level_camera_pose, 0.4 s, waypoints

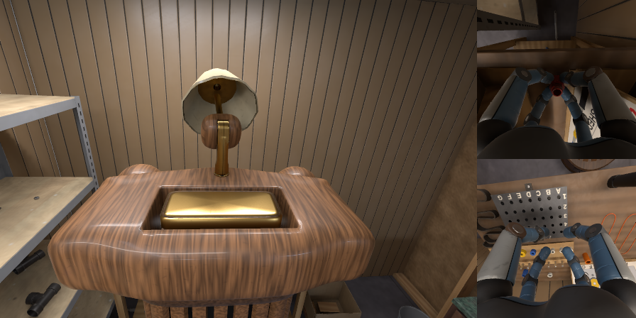R 270 913 1050, 0 100 0, -70 0 71, 46, tips 0 -33 179, 32 0 179, 0 32 179, -32 0 179. L -660 1090 1256, 0 100 0, -76 0 65, 22, tips 0 22 175, 21 0 174, 0 -19 173, -20 0 174. Base. Camera 1127, 2 39 92, 100 -5 0
R567728512500600500430500571046t500500500i500500500m500500500r500500500 L335772564500600500424500565022t500500500i500500500m500500500r500500500 B500500500

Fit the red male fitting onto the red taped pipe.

Rt500499500 L349760569500600500424500565007t500478486i469499480m500527482r529502481
